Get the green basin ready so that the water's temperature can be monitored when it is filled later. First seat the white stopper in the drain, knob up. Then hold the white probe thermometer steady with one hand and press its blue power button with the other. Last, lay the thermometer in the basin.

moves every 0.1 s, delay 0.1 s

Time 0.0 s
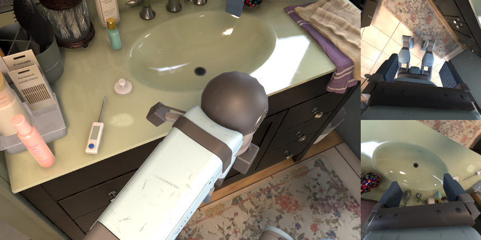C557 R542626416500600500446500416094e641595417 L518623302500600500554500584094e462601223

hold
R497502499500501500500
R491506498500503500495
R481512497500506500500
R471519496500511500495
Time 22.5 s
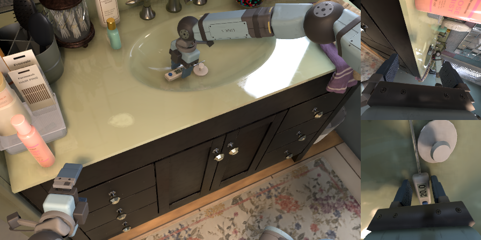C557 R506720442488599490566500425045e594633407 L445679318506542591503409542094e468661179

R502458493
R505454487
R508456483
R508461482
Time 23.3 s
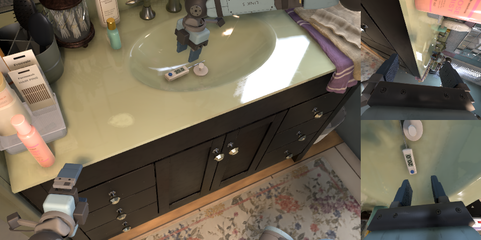C557 R511690432488599490566501425045e609613415 L445679318506542591503409541094e468661179

R500500500
hold
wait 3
L500500499
hold
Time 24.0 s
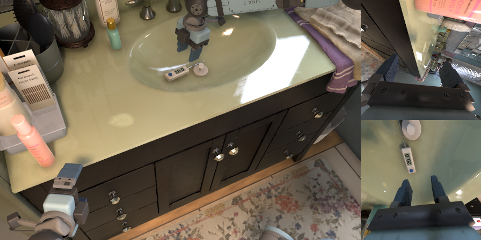C557 R511689432488599490566500425045e609613415 L445679318506542591503409542094e468661179

hold
hold
hold
hold
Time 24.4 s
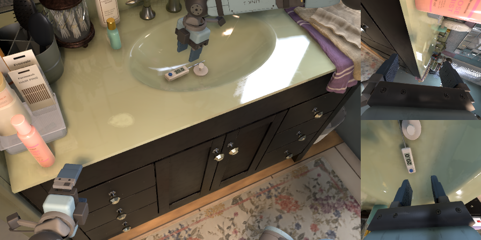C557 R511689432488599490566500425045e609613415 L445679317505542591503409542094e468661179

hold
hold
hold
hold
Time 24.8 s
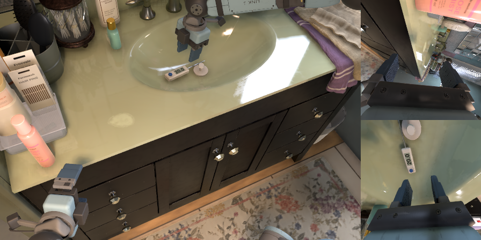C557 R511689432488599490566500425045e609613415 L445679317505542591503409542094e468661179

done
